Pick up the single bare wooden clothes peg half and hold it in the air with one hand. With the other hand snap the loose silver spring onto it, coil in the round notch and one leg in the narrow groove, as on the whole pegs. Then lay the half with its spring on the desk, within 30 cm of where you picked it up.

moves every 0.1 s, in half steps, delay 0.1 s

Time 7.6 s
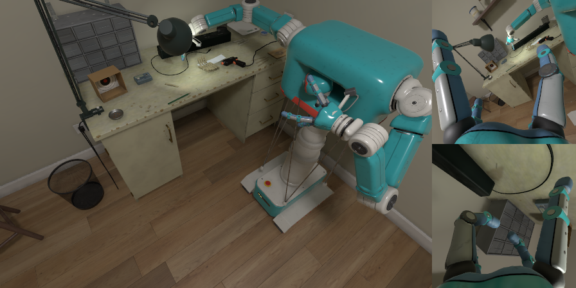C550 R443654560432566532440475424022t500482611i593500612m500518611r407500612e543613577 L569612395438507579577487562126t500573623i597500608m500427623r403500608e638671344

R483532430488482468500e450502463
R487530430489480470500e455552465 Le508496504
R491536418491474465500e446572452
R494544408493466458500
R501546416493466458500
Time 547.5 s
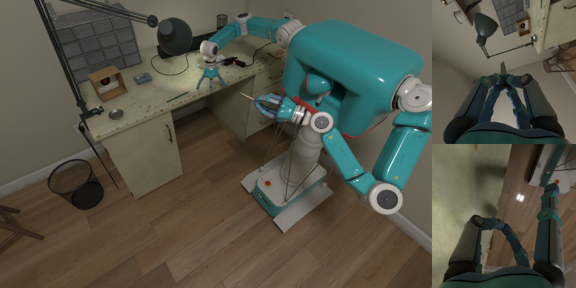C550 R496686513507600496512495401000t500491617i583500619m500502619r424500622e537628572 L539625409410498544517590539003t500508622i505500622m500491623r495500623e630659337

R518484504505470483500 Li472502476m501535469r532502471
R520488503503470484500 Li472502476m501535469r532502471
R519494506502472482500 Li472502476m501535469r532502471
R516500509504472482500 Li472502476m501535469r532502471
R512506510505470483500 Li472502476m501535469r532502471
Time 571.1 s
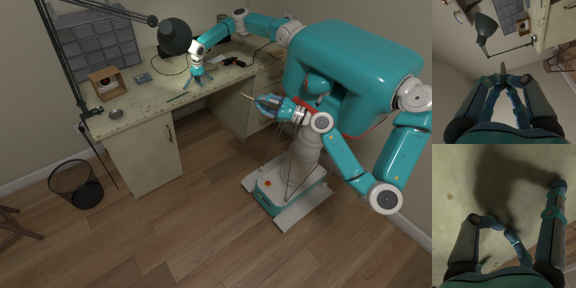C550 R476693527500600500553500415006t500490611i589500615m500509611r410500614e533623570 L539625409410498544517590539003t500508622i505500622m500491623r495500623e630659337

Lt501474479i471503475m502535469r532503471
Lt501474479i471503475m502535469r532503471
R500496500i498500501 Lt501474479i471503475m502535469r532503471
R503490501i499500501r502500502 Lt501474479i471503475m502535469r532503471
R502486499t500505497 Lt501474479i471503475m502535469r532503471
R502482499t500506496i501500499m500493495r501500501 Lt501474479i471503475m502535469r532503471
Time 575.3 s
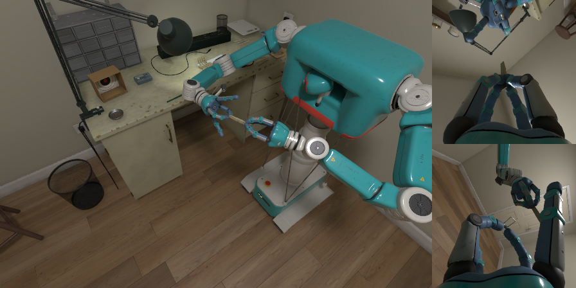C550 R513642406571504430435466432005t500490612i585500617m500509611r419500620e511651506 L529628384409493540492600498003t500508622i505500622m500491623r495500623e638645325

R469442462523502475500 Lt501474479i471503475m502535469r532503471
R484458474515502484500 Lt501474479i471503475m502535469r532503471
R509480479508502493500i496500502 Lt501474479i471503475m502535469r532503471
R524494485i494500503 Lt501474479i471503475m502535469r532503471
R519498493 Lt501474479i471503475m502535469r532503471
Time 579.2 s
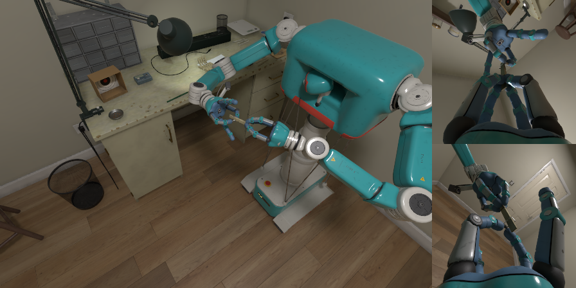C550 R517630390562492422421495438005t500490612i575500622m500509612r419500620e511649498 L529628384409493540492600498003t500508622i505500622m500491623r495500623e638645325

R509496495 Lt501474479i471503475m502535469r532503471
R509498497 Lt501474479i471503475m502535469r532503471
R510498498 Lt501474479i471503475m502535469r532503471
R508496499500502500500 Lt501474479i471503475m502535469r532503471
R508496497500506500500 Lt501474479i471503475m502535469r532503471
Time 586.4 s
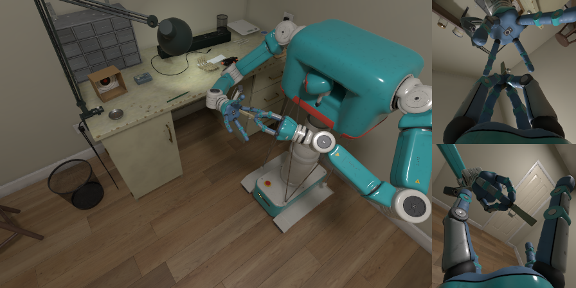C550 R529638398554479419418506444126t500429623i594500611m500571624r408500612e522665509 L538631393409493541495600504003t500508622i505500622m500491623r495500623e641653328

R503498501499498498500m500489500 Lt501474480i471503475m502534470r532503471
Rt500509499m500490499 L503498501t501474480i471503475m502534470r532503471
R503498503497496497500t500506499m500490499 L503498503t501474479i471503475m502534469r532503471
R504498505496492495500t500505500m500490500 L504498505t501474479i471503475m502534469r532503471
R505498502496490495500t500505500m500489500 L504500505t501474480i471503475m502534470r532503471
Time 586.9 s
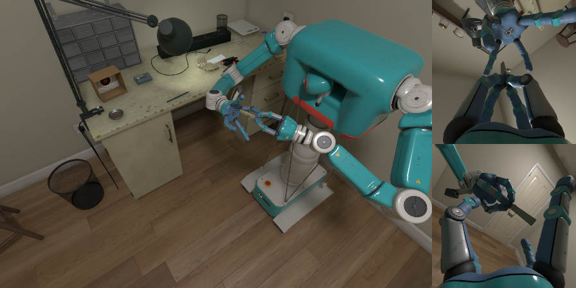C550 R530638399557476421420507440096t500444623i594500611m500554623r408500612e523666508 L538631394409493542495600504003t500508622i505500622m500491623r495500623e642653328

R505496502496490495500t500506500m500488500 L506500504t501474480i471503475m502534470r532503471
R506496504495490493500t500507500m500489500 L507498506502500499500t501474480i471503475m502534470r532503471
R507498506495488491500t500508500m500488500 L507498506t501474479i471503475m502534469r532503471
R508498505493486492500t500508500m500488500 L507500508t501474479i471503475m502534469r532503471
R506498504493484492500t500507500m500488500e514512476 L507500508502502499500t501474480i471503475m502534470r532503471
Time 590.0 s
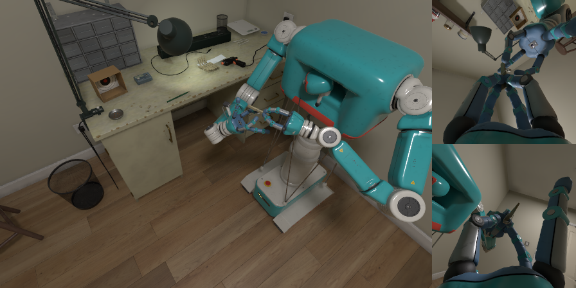C550 R538638406570431481479505402020t500483623i592500612m500517623r404500608e540673477 L546633402410494544498599510003t500508622i505500622m500491623r495500623e644660332

Lt501474480i471503475m502534470r532503471
Lt501474480i471503475m502534470r532503471
Lt501474480i471503475m502534470r532503471
R501496502500498500500t500502499m500498499 Lt501474480i471503475m502534470r532503471
R502494499499494498500t500505498i503500498m500493497r501500501 Lt501474480i471503475m502534470r532503471
R504492499499492498500t500501500i504500497m500499500r499500500 Lt501474480i471503475m502534470r532503471
R503490497499488498500t500503498i503500497m500495498r501500501 Lt501474480i471503475m502534470r532503471
R503488497499486498500t500506497i499500501m500492496r504500503e504488475 Lt501474480i471503475m502534470r532503471
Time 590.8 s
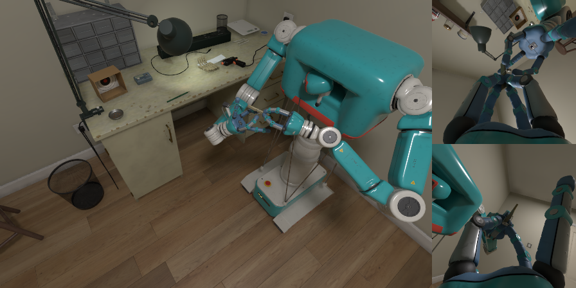C550 R539637405570430486485505401014t500486622i595500610m500514622r404500608e539671475 L546633402410494544498599510003t500508622i505500622m500491623r495500623e644660332

R503488497499488498500t500499501i502500498m500501501r500500501e509490478 Lt501474480i471503475m502534470r532503471
R504492499500492500500t500501500i502500498m500499500r500500501e507496485 Lt501474480i471503475m502534470r532503471
Rt500503499i499500500m500496498r502500502e502498493 Lt501474480i471503475m502534470r532503471
Rt500499501i503500498m500502501r499500499 L501496502t501474480i471503475m502534470r532503471
Rt500501500i502500498m500498500r500500499 L501496502t501474480i471503475m502534470r532503471
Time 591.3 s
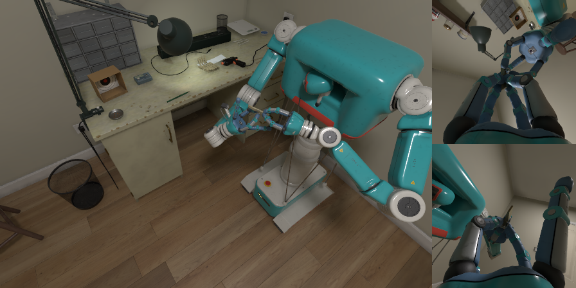C550 R539636405571430491491505400005t500490621i591500613m500509620r408500612e540670471 L546633402410494544498599510003t500508622i505500622m500491623r495500623e644660332

Rt500497502i505500496m500505503 Lt501474480i471503475m502534470r532503471
Rt500501500m500500501 Lt501474480i471503475m502534470r532503471
Rt500498501m500503502 Lt501474480i471503475m502534470r532503471
Rt500504501m500497501r496500496 Lt501474480i471503475m502534470r532503471
R503498501 Lt501474480i471503475m502534470r532503471
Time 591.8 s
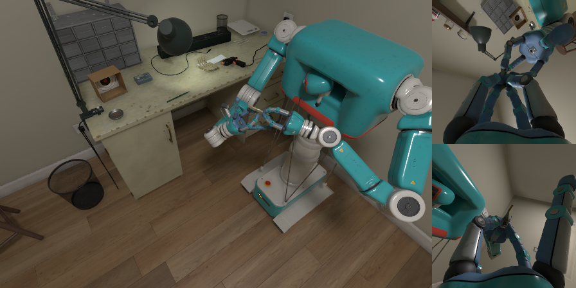C550 R539636405571430491491505400010t500488623i595500609m500512623r408500612e540670471 L546633402410494544498599510003t500508622i505500622m500491623r495500623e644660332

Rm500495500 Lt501474480i471503475m502534470r532503471
R504496500t500505500m500495500 Lt501474480i471503475m502534470r532503471
Rt500505500m500495500 Lt501474480i471503475m502534470r532503471
Rt500503499m500497499 Lt501474480i471503475m502534470r532503471
R501498502t500503497m500493496r497500497 Lt501474480i471503475m502534470r532503471
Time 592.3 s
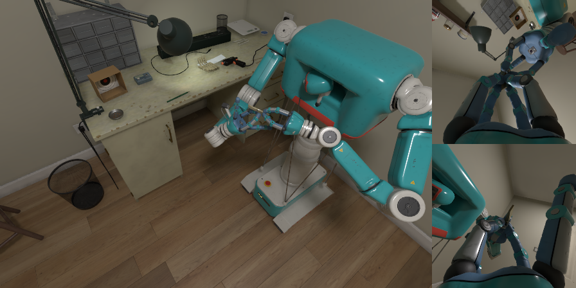C550 R539636405571430491491505400001t500493624i596500609m500508624r408500612e541670471 L546633402410494544498599510003t500508622i505500622m500491623r495500623e644660332

Rt500505495i497500503m500490493r499500500 Lt501474480i471503475m502534470r532503471
Rt500506496i494500505m500491494r502500502 Lt501474480i471503475m502534470r532503471
Rt500507497i493500505m500491495r503500502 Lt501474479i471503474m502534469r532503471
Ri494500504r504500503 Lt501474479i471503474m502534469r532503471
Ri495500504r504500503 Lt501474479i471503474m502534469r532503471
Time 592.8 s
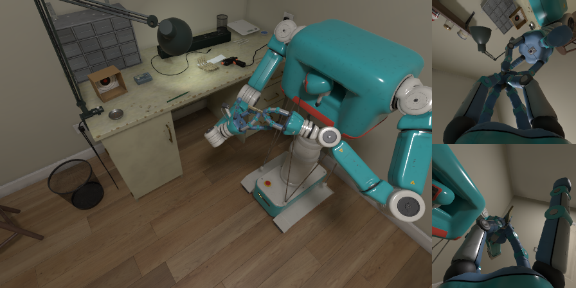C550 R539636405571430491491505400000t500494623i589500614m500507623r411500614e541670471 L546633402410494544498600510003t500508622i505500622m500491623r495500623e644660332

Ri494500504r505500503 Lt501474480i471503475m502534470r532503472
R501498502502502499500t500510495m500484491r503500502 Lt501474480i471503475m502534469r532503471
R501498502502508499500t500516489i498500501m500475482 Lt501474480i471503475m502534469r532503471
R503498501501518502500t500521484i497500501m500469474r504500502 Lt501474480i471503475m502534469r532503471
R503500501501526502500i496500502 Lt501473478i469503472m502536467r533503468
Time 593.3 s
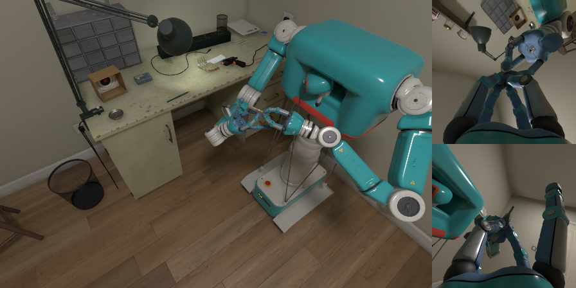C550 R539636405570430485484505401000t500495623i584500618m500506623r415500617e542672474 L546633402410494544498600510003t500508622i505500622m500491623r495500623e644660332

R503500503503534501500t500520485i495500503m500470475r505500503 Lt501473478i469503472m502536466r533503468
R504500505503544501500t500519486i494500503r505500503 Lt501471475i466503467m502539461r536503463
R505500507501552502500t500518487r505500503 Lt501469471i463502461m502541455r538502457
R507500506499556503500 Lt501468469i462502458m501542452r539502454
R506500504499558503500 Lt501468470i462502459m501542452r539502454
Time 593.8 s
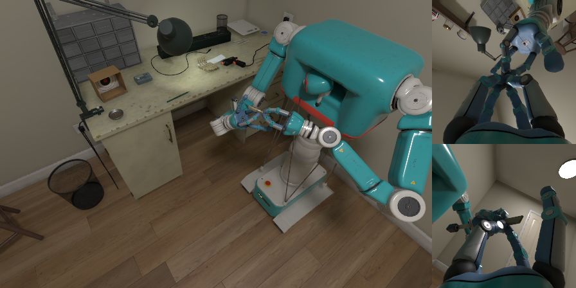C550 R540636405559431457446505416000t500497621i577500621m500506623r422500621e552682486 L546634402410494544499600510003t500508622i505500622m500491623r495500623e644660332

R506500504501560504500 Lt501469471i463502459m501542452r539502454
R506498504501560504500e570528540 Lt501469472i463502459m501542452r540502454
R508498504499560503500 Lt501469472i463502459m501542452r540502454
R507500502499558503500 Lt501469472i463502460m501542452r540502454
R507500502500556504500 Lt501469471i463502460m501542451r540502453
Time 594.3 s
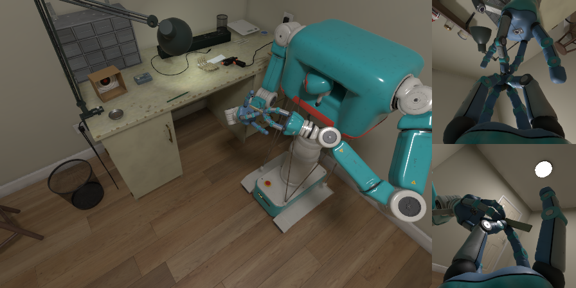C550 R541636406530432433410503456000t500497621i576500621m500507624r423500622e572689495 L546633402410494544498600510003t500507622i505500622m500491623r494500623e645659332

R506500500500552504500 Lt501469471i463502460m501542451r541502451
R504498499499542503500i499500501m500467472 Lt501469472i463502461m501542452r541502450
R502498499500528500500 Lt501469472i463502461m501542452r542502450
R499500498500514500500t500516489m500464470 Lt501469472i463502461m501542452r542502450
R499500498 Lt501469472i463502461m501542452r542502449
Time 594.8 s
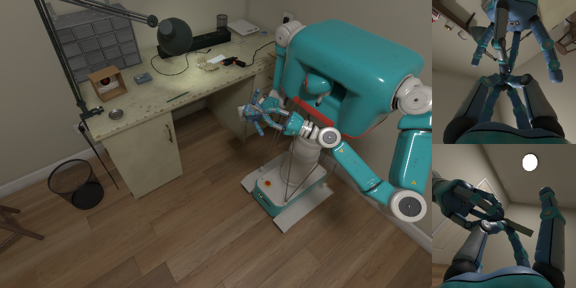C550 R541636407510432428401502484000t500498621i576500622m500511626r423500622e586690495 L546633402411494544498600510003t500508622i505500622m500491623r494500624e644659332

Lt501469472i463502461m501542452r542502449
Rt500515489m500463468 Lt501469472i463502461m501542452r542502449
Lt501469472i463502461m501542452r542502449
Lt501469472i463502461m501542451r542502448
R499500498502506499500 Lt501469472i463502461m501542451r542502448
R501498497503510501500 Lt501469472i463502461m501542451r542502448
R501498497504514505500t500514490i500500499m500463467 Lt501469472i464502461m501542451r542502447
R500498496507520506500e514500508 Lt501469472i464502461m501542451r542502447
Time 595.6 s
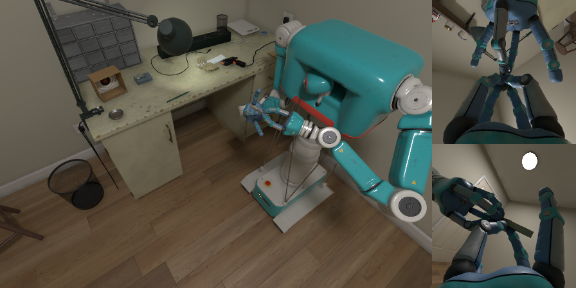C550 R541635407508433427401501488000t500498620i575500622m500511626r423500622e587690495 L546633402411494544498600509003t500508622i505500622m500491623r494500624e644659332

R500500496507524506500e512502515 Lt501469472i464502461m501542451r542502447
R501500497507522506500 Li464502461m501542451r542501447
R501498497506514504500t500514491m500461466e504502511 Li464502462m501542451r542501447
R504498494 Li464502461m501542451r542501447
R503496497t500518487m500471476 Li463502462m501542451r541502448
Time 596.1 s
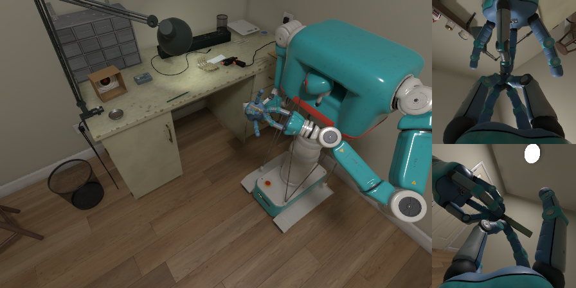C550 R541636406500437422400496503000t500497621i575500621m500504622r423500622e589690499 L547633402411494544498600510003t500507622i505500621m500491623r496500623e644659332

R502496499498502501500t500518487m500473478 Lt501470473i464502462m501542451r540502450
Rm500472477 Lt501470473i464502462m501542451r540502450
Lt501470473i464502462m501542451r540502450
Ri500500501 Lt501470473i464502462m501542451r540502450
Lt501470473i464502462m501542451r540501450
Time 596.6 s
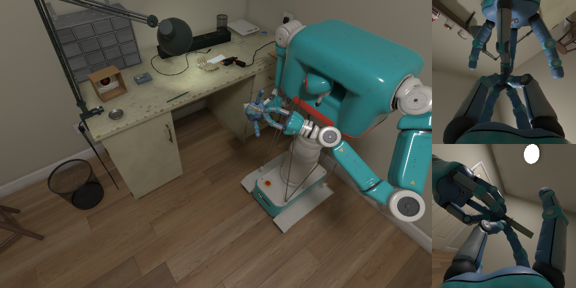C550 R541636406500437423400496504000t500498621i576500622m500505622r423500622e589690498 L546633402410494544498599510003t500507622i505500622m500491623r496500623e644660332

Rt500514490i496500502m500476481r502500500 Lt501470473i464502462m501542451r540501450
Rt500507494i494500502m500485489r504500502 Lt501470473i464502462m501542451r540501450
Rt500500499i494500502m500495497r506500502 Lt501470473i464502462m501542450r540501449
R500496500500498500500t500499499i499500501m500497497r502500501 Lt501470473i464502462m501542450r540501449
R500498500500494500500t500496500i509500496m500502499r492500496 Lt501470473i464502462m501542450r540501449
R498500501499488498500t500492501i516500492m500508501r483500491 Lt501470473i464502462m501542450r540501449
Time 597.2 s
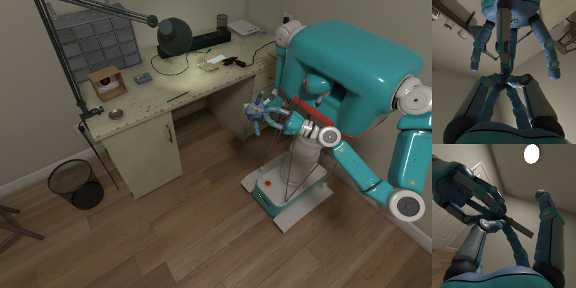C550 R541636406500437423400496503000t500495621i571500624m500505622r428500623e589690498 L546633402410494544498599510003t500508622i505500622m500491623r496500623e644660332

R496502501499482498500t500491501i522500487m500510502r478500486 Lt501471475i465502465m501541453r539502453
R494504502497478499500t500494502m500509503r484500489 Lt501475481i470503474m501538463r535502463
R494504502497474499500i511500492m500505502r490500492 Lt501477483i473503478m501536467r533502467
R494504502499472498500t500500501i505500495m500501501 Lt501477483i473503478m501536467r533502467
R496502501501466497500t500501500m500499500 Lt501477483i473503478m501536467r533502467
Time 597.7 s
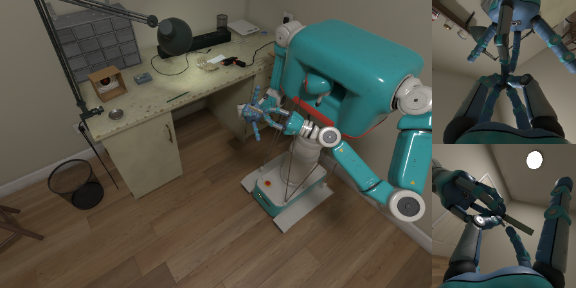C550 R540637406515435425402497483015t500486623i594500611m500514624r405500609e578691499 L546633402410494544498599510003t500508622i505500622m500491623r496500623e644660332

R496500500501460497500 Li472503478m501536467r533502467
R496500500501456497500t500501500i502500498 Lt501476483i472503478m501536467r533502467
R496500500501454497500i502500498 Li472503478m501536467r533502467
R497500497501454497500i502500498m500499500 Lt501476483i472503477m502536467r533502467
R497500497501454497500t500501500 Lt501476482i472503477m502536467r533502467
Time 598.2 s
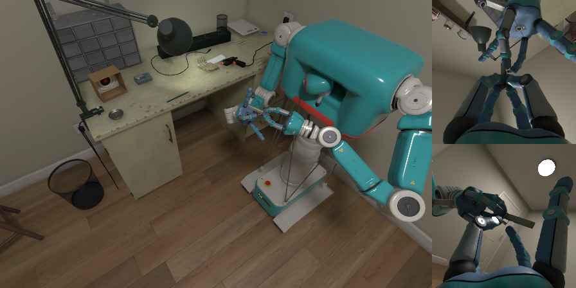C550 R540638406539435434414500449012t500487623i593500612m500513624r405500610e564688497 L546633402410494544498599510003t500508622i505500622m500491623r496500623e644660332

R497500497503452497500i504500496 Lt501476482i472503477m502536467r533502467
R497498497503452497500e440470471 Lt501476482i472503477m502536467r533502467
R499498496501454497500 Lt501476482i472503477m502536467r533502467
R499500496501454497500 Lt501476482i472503477m502536467r533502467
R499500496500456496500 Lt501476482i472503477m502536467r533502467
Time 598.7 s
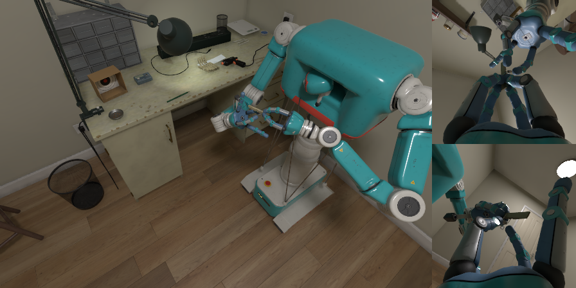C550 R539638406564435459449503414011t500488623i592500612m500512624r405500610e545679486 L546633402410494544498600510003t500508622i505500622m500491623r495500623e644660332

R499498496500458496500 Lt501476482i472503477m502536467r533502467
R501498497500460496500 Lt501476482i472503477m502536467r533502467
R501498497500462496500 Lt501476482i472503477m502536467r533502467
R501498497500466496500 Lt501476482i472503477m502536467r533502467
R501496497499470496500 Lt501476482i472503477m502536467r533502467
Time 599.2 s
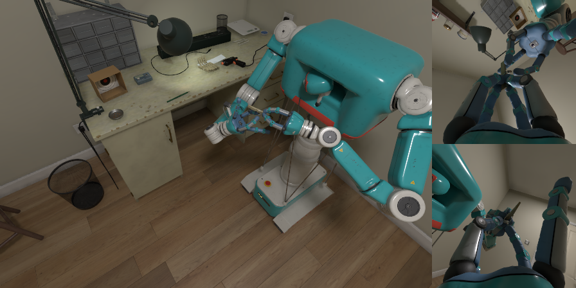C550 R539639405572432486485505401011t500488623i592500612m500512624r405500610e539670474 L546633402410494544498599510003t500508622i505500622m500491623r495500623e644660332

R502496499499478496500 Lt501476482i472503477m502536467r533502467
R502498499499486498500 Lt501476482i472503477m502536467r533502467
Lt501476482i472503477m502536467r533502467
Lt501476482i472503477m502536467r533502467
R503496501 Lt501476482i472503477m502536467r533502467
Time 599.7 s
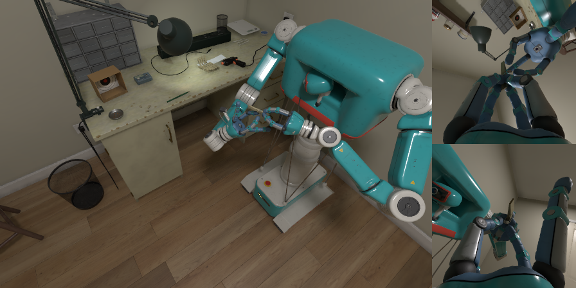C550 R539639405571430497500505400011t500488623i592500612m500512624r405500610e538667469 L546633402410494544498599510003t500508622i505500622m500491623r495500623e644660332

Lt501476482i472503477m502536467r533502467
Lt501476482i472503477m502536467r533502467
Lt501476482i472503477m502536467r533502467
Lt501476482i472503477m502536467r533502467
Lt501476482i472503477m502536467r533502467
Lt501476482i472503477m502536467r533502467
Lt501476482i472503477m502536467r533502467
Lt501476482i472503477m502536467r533502467
R502496499 Lt501476482i472503477m502536467r533502467
R506494498499502498500 Lt501476482i472503477m502536467r533502467
R508490497499504496500 Lt501476482i472503477m502536467r533502467
R508490497497504497500 Lt501476482i472503477m502536467r533502467
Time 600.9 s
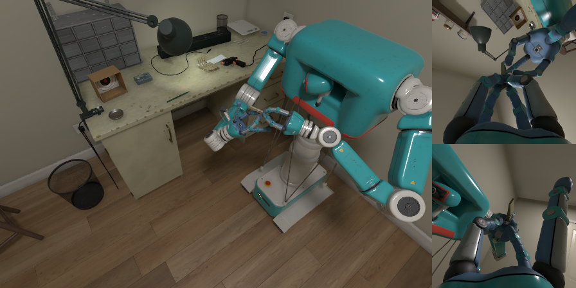C550 R539638405571429496499504400011t500488623i592500612m500512624r405500610e539667469 L546633402410494544498599510003t500508622i505500622m500491623r495500623e644660332

R506490498e511506496 Lt501476482i472503478m502536467r533502468
R504490499500502500500e511504496 Lt501476482i472503478m502536467r533502468
R502492499e506502500 Lt501476482i472503478m502536467r533502468
R501494502 Lt501476482i472503477m502536467r533502467
Lt501476482i472503477m502536467r533502467
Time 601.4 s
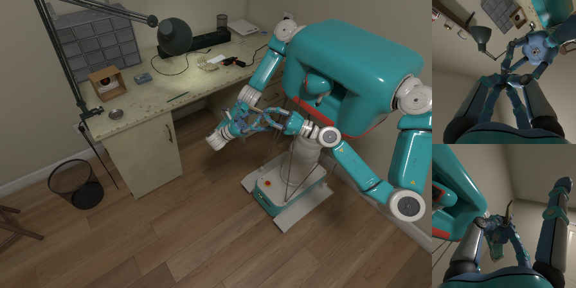C550 R540636404570429495497504400011t500488623i592500612m500512624r405500610e541668468 L546633402410494544498599510003t500508622i505500622m500491623r495500623e644660332

Lt501476482i472503478m502536467r533502468
Lt501476482i472503478m502536467r533502468
Lt501476482i472502478m502536467r533502468
Lt501476482i472502477m502536467r533502468
Lt501476482i472502477m502536467r533502468
Lt501476482i472502477m502536467r533502468
Lt501476482i472502478m502536467r533502468
Rt500505500m500494499 Lt501476482i472502478m502536467r533502468
Lt501476482i472502477m502536467r533502468
Rt500505500m500494500 Lt501476482i472502477m502536467r533502468
Rt500505500m500495500 Lt501476482i472502477m502536467r533502468
Rt500503498i503500497m500495497r499500499 Lt501476482i472502477m502536467r533502468
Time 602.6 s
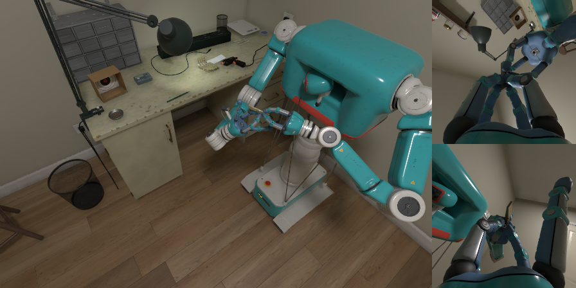C550 R540636404570429495497504400003t500492624i592500612m500508624r405500610e541668468 L546633402410494544498599510003t500508622i505500622m500491623r495500623e644660332

Rt500506496i501500499m500491494r502500501 Lt501476482i472502477m502536467r533502468
Ri498500501r504500504 Lt501476482i472502477m502536467r533502468
Rt500508496i497500502m500490495r505500504 Lt501476482i472502477m502536467r533502468
Ri497500502r504500503 Lt501476482i472502477m502536467r533502468
Rr503500502 Lt501476482i472502477m502536467r533502468
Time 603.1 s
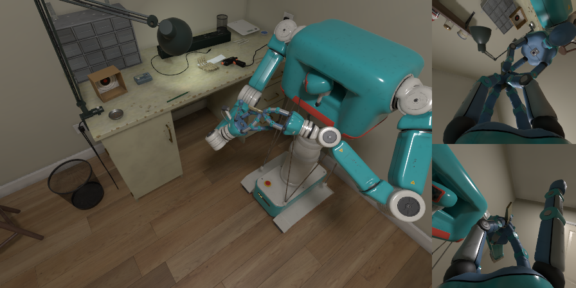C550 R540636404570429495497504400000t500494623i586500617m500507623r411500614e541668468 L546633402410494544498600510003t500508622i505500622m500491623r495500623e644660332

Ri501500499r504500503 Lt501476482i472502477m502536467r533502468
Lt501476482i472502477m502536467r533502468
Lt501476482i472502477m502536467r533502468
Rt500506497i503500498r501500500 Lt501476482i472502477m502536467r533502468
Lt501476482i472502477m502536467r533502468
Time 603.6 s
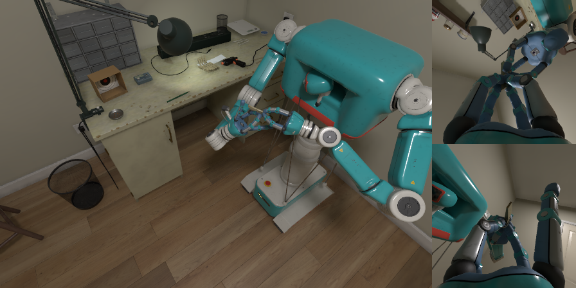C550 R540636404570429495497504400000t500494623i583500619m500507624r414500617e541668468 L546633402410494544498599510003t500508622i505500622m500491623r495500623e644660332

Lt501476482i472502477m502536467r533502468
Rr503500502 Lt501476482i472502477m502536467r533502468
Rr505500503 Lt501475481i471502476m502536466r534502467
Lt501475481i471502476m502536466r534502467
Lt501475481i471502476m502536466r534502467
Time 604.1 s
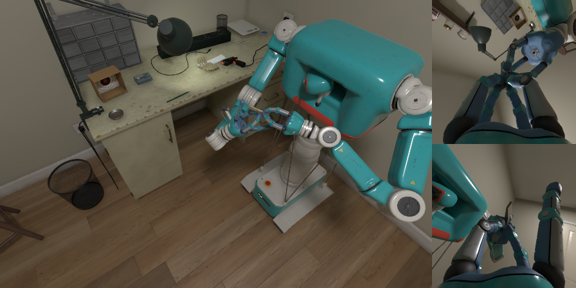C550 R540636404570429495497504400001t500493623i585500618m500507623r418500619e541668468 L546633402410494544498599510003t500508622i505500622m500491623r496500623e644660332

Lt501475481i471502476m502536466r534502467
Lt501475481i471502476m502536466r534502467
Rr502500501 Lt501475481i471502476m502536466r534502467
Lt501475481i471502476m502536466r534502467
Lt501475481i471502476m502536466r534502467
Lt501475481i471502476m502536466r534502467
R502496499500496500500 Lt501475481i471502476m502536466r534502467
R502496499500486500500 Lt501475481i471502476m502536466r534502467
R503496501500478500500 Lt501475481i471502476m502536466r534502467
R504496500499476498500e484472478 Lt501475481i471502476m502536466r534502467
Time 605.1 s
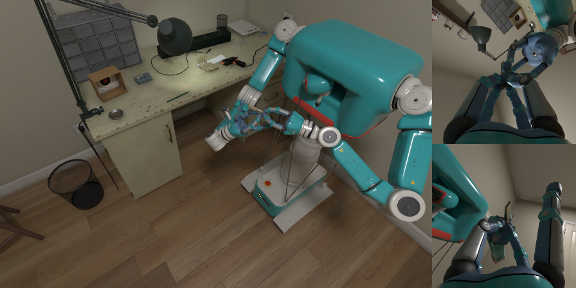C550 R540636404570429500504504400000t500493623i585500618m500507623r421500620e540665465 L546633402410494544498600510003t500508622i505500622m500491623r496500623e644660332

R503496501499482498500e472470489 Lt501475481i471502476m502536466r534502467
R499498503500492500500 Lt501474479i469502473m502538463r535502464
R500498504 Lt501474479i469502473m502538463r535502464
R500496504 Lt501472478i468502471m502539460r536502461
R498496505500504500500 Lt501470474i465502465m502541454r538501455
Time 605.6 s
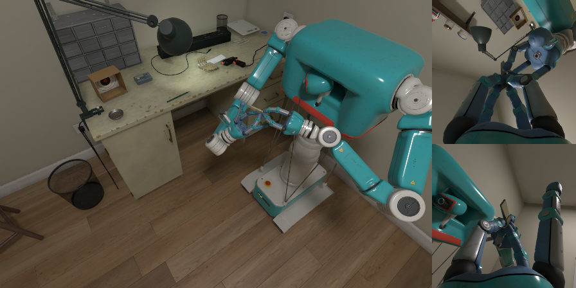C550 R540636404569428508515504401001t500494623i585500618m500508624r421500620e537661464 L546633403410494544498599510003t500508622i505500622m500491623r496500623e644660332

R498498505498514501500 Lt501468470i462502459m501542448r540501449
R500498504499522503500e509528524 Lt501468470i462502459m501542448r540501449
R501498504501526502500 Lt501470474i465502465m502541454r538501455
R501498502500522500500e518530521 Lt501474479i469502473m502538462r535502463
Lt501476482i472502477m502536466r533502467
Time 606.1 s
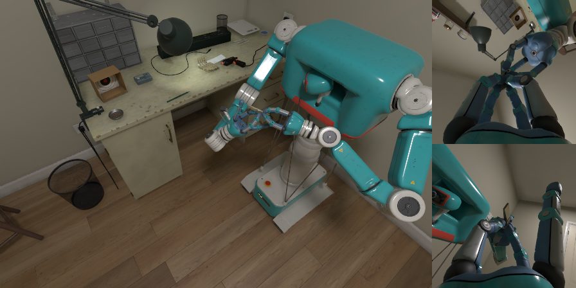C550 R540636405570429498500503400000t500494623i585500618m500507624r421500620e538667469 L546633402410494544498599510003t500508622i505500622m500491623r496500623e644660332

Lt501476482i472502477m502536466r534502467
Lt501476482i471502476m502537465r534502467
Lt501476481i471502476m502537465r534502467
Lt501476481i471502476m502537465r534502467
Lt501476482i471502476m502537465r534502467
Lt501476482i471502476m502537465r534502467
Lt501476482i471502476m502537465r534502467
Rt500505497 Lt501476482i471502476m502537465r534502467
R501502504i503500498m500491495r499500499 Lt501476482i471502476m502537465r534502467
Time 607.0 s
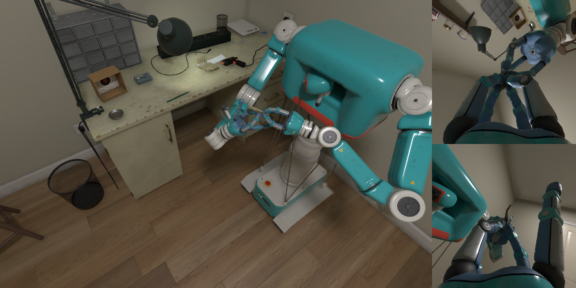C550 R539636405570429495496503400000t500494623i585500618m500507624r421500620e540668470 L546633402410494544498600510003t500508622i505500622m500491623r496500623e644660332

R501502504501502502500t500504498r497500498 Lt501476482i471502476m502537465r534502467
R501502502i504500497m500492496 Lt501474480i469502473m502538462r535502464
Rr496500498 Lt501472476i466502468m502540456r538501458
Rr497500498 Lt501469473i463501462m502542450r539501452
Rr497500498 Lt501468471i462501459m501543447r540501449
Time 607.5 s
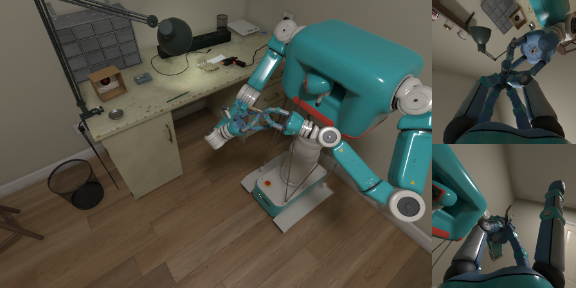C550 R539636405570429494495503400001t500493624i587500616m500507624r418500618e540669470 L546634402410494544499600510003t500508622i505500622m500491623r496500623e644660332

Ri503500498 Lt501469471i462501459m501542447r540501449
Rr498500499 Lt501469471i463501459m501542447r540501449
Lt501469471i463501459m501542447r540501448
Ri502500498 Lt501469472i463501459m501543447r540501449
Rr499500500 Lt501469472i463501460m501543447r540501449
Lt501469472i463501460m501543447r540501449
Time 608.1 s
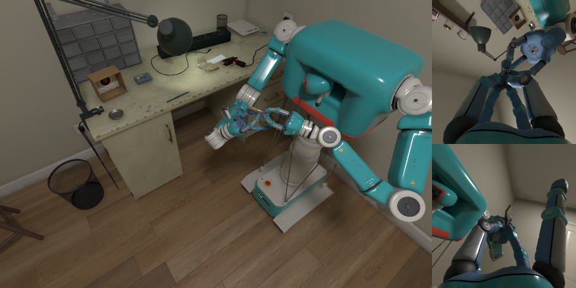C550 R539636405570429494495503400001t500493624i588500615m500507624r414500616e540669470 L546634402410494544498600510003t500507622i505500622m500491623r496500623e644660332

Lt501469472i463501460m501543447r540501449
Lt501469472i463501460m501543447r540501449
Rt500504498r499500499 Lt501469472i463501460m501543447r540501449
Lt501469472i463501460m501543447r540501449
R501502502m500493496 Lt501469472i463501460m501543447r540501449
Ri505500496 Lt501469472i463501459m501543446r540501448
Rt500504498 Lt501469472i463501459m501543446r540501448
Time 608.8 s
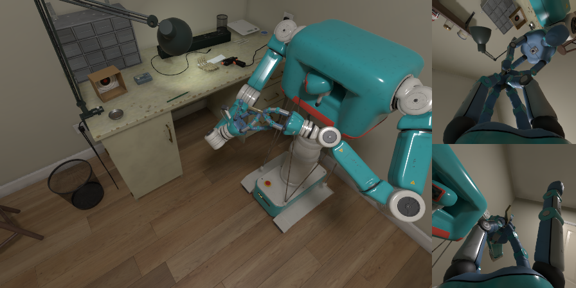C550 R539637405570429494495503400001t500493624i586500616m500507624r413500616e540669470 L546633402410494544498600510003t500507622i505500622m500491623r496500623e644660332

Rm500494497 Lt501469473i463501460m501543447r540501449
Rm500499499r499500499 Lt501473477i466501468m502541455r538501457
Rm500499500 Lt501477483i472502477m502537465r534501467
Ri505500496 Lt501477483i472501477m502537465r534501467
Rr499500499 Lt501476483i472501477m502537465r534501467
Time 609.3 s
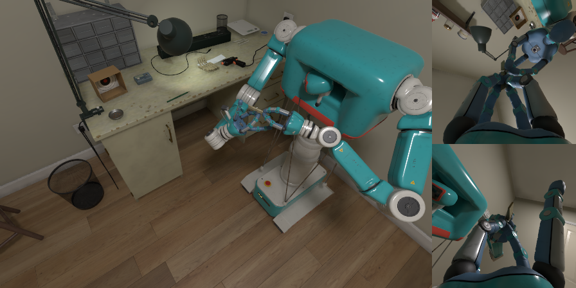C550 R539637405570429494495504400000t500495623i588500615m500505623r412500615e540669470 L546633402410494544498599510003t500508622i505500622m500491623r496500623e644660332

Rr499500499 Lt501476482i471501476m502537464r534501466
Lt501476482i471501476m502537464r534501466
Lt501476482i472501477m502537465r534501467
Rr499500500 Lt501476482i472501477m502537465r534501467
Lt501476482i472501477m502537465r534501467
